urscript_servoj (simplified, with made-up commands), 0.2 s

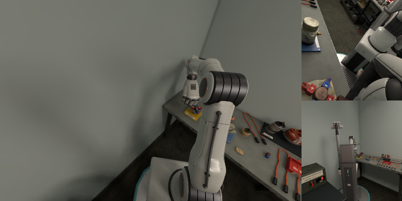R joints 2 31 81 -50 128 129, 555 -54 905, 5 -2 -100, -100 -8 -5, 0, tips 22 51 176, 23 78 178, 9 64 89, -14 61 80, -31 59 72. Torso joints 418. Base. Camera 21 168 1484, 67 10 -73, 14 -99 0
servoj([0.0282, 0.5480, 1.4068, -0.8752, 2.2288, 2.2599])
rq_move(255)
set_thumb([0.022, 0.051, 0.176])
set_index([0.023, 0.078, 0.178])
set_middle([0.009, 0.064, 0.089])
set_ring([-0.014, 0.061, 0.080])
set_little([-0.031, 0.059, 0.072])
set_torso([0.418])
set_base([0.000, 0.000, 0.0000])

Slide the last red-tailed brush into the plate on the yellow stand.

servoj([0.0313, 0.6050, 1.3780, -0.8580, 2.2484, 2.2616])
set_thumb([0.023, 0.068, 0.171])
set_index([0.026, 0.061, 0.172])
set_ring([-0.015, 0.060, 0.080])
set_base([0.000, 0.000, 0.0001])
